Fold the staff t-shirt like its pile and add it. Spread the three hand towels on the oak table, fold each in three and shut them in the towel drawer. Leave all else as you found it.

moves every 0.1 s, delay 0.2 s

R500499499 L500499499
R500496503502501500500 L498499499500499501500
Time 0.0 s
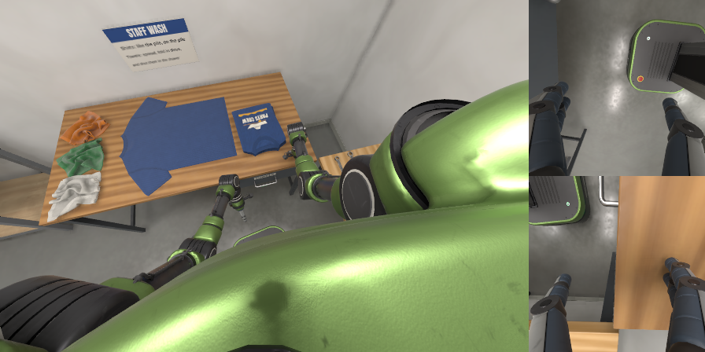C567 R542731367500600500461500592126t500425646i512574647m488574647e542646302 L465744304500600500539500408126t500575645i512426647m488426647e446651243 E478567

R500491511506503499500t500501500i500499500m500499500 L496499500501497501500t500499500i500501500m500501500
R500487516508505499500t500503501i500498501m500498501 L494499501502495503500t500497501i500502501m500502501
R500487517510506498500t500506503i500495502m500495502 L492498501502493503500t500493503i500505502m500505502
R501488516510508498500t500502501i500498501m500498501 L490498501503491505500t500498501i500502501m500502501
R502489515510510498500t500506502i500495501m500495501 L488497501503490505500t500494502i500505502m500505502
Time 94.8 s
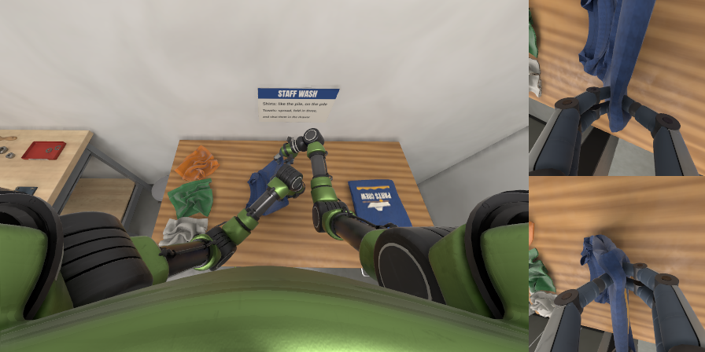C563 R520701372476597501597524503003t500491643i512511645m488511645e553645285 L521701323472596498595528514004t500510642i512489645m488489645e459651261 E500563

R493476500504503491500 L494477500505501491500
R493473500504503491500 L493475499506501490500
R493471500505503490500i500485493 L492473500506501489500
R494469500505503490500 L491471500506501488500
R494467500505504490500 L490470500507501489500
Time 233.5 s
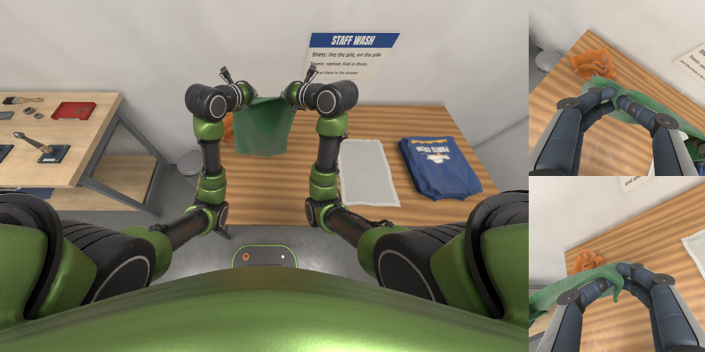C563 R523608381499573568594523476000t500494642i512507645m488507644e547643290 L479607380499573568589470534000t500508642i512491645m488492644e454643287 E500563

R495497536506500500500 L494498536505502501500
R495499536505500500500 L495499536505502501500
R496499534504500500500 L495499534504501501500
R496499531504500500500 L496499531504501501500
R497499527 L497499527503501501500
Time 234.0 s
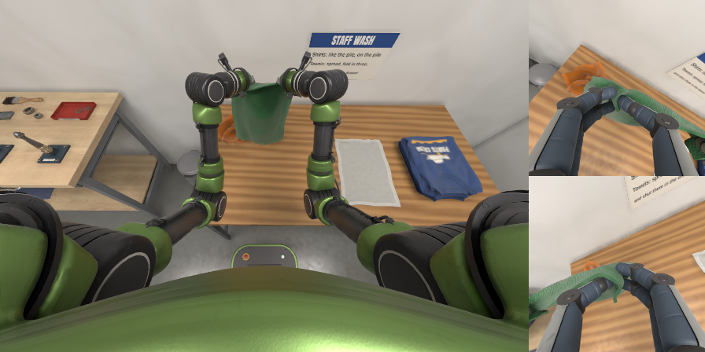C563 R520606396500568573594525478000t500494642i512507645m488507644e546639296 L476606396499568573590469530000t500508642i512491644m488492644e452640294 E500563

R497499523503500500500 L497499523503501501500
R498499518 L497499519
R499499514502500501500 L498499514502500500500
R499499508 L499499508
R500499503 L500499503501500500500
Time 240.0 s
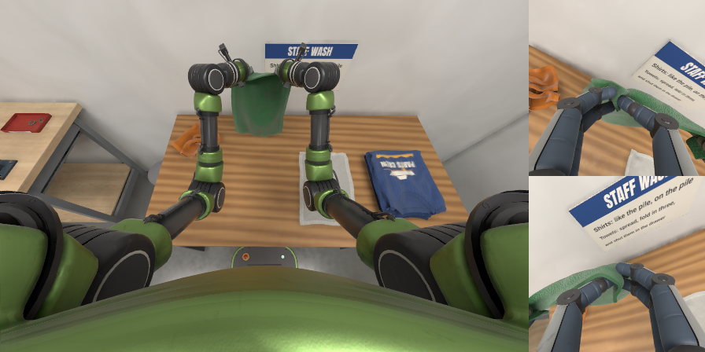C563 R518606409499564577594526479000t500494642i512507645m488507644e545635302 L475606408499565576591469527000t500508642i512491644m488492644e451636300 E500563

hold
hold
hold
hold
hold
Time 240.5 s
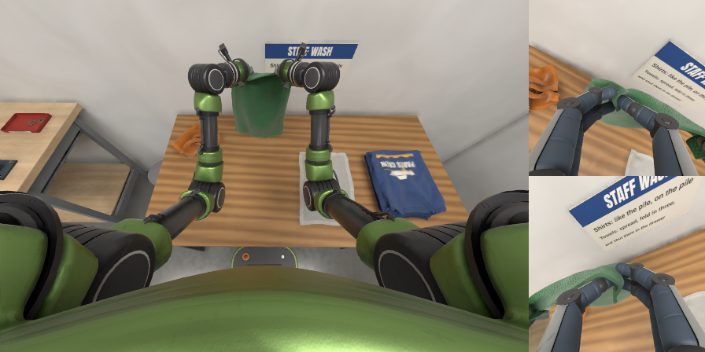C563 R518606409499564577594526479000t500494642i512507645m488507644e545635302 L475606408499565576591469527000t500508642i512491644m488492644e451636300 E500563

hold
hold
hold
hold
hold
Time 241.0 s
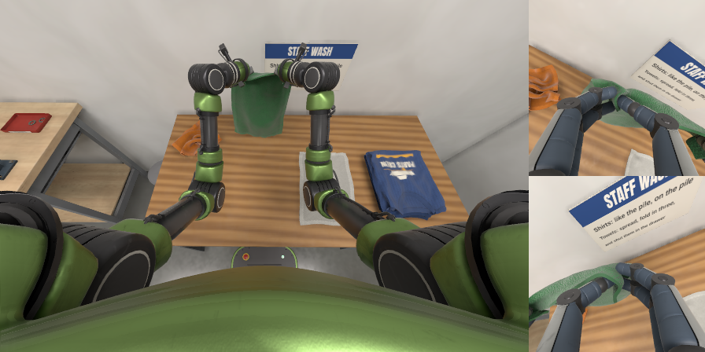C563 R518606409499564577594526479000t500494642i512507645m488507644e545635302 L475606408499565576591469527000t500508642i512491644m488492644e451636300 E500563

hold
R500501496499500500500 L500501496499500500500
R500504493498500500500 L500504493498500500500
R500506490497500500500 L500506490497500500500
R501508488497500500500 L500508489497500500500
R501510487496500500500 L500509487496500500500
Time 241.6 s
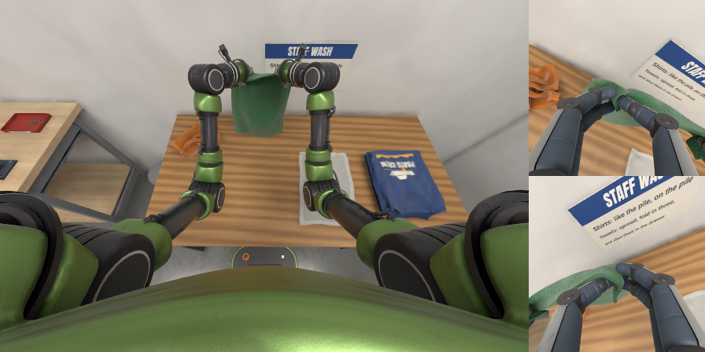C563 R518606408499565576594526479000t500494642i512507645m488507644e545635301 L475606407499565576591469528000t500508642i512491644m488492644e451636299 E500563

R501511485495500500500 L500512485495500500500
R501513483494500500500 L500513483494500500500
R501514481493500500500 L500515481494500500500
R501516479493500500500 L500516479493500500500
R500517478492500500500 L500518477492500500500
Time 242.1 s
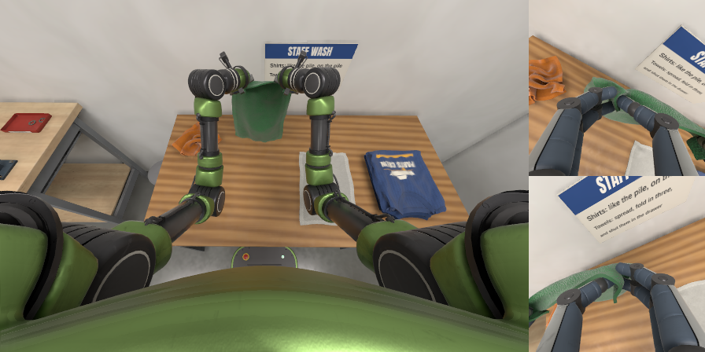C563 R519611403499570572594525477000t500494642i512507645m488507644e546637299 L475611402499570571591471530000t500508642i512491644m488492644e451638296 E500563

R500519476491500500500 L500519475491499500500
R500521474491500500500 L500520474491499500500
R500522472490500500500 L500522472490499500500
R500523470489500500500 L500523471490499500500
R500523469489500500500 L500524469489499499500
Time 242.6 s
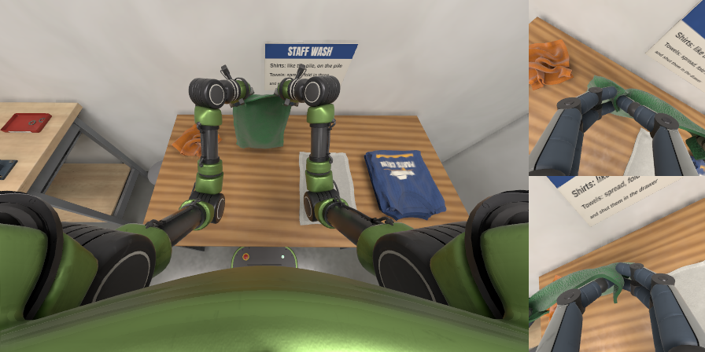C563 R519619394499577563594522475000t500494642i512507645m488507644e546640294 L475619393499578563591474533000t500508642i512491644m488492645e451641291 E500563

R500524468489500500500 L500524469489500499500
R501524468489500500500 L500524469489500499500
R501525469489500500500 L500524469489500500500
R501525469490500500500 L500525469489499500500
R500525469490500500500 L500525469490499500500
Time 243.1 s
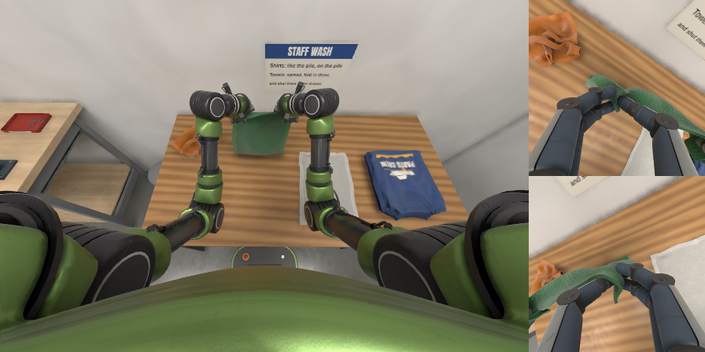C563 R519629381499586551594517472000t500494642i512507645m488507644e547644287 L475629381500586551590478537000t500508642i512491644m488492645e450645284 E500563

R500525469491500500500 L500526469491499500500
R500525469491500500500 L500525468492499500500
R500525469492500500500 L500525469492500500500
R500525469492500500500 L499525469492500500500
R500525469492500500500 L499526469492500500500
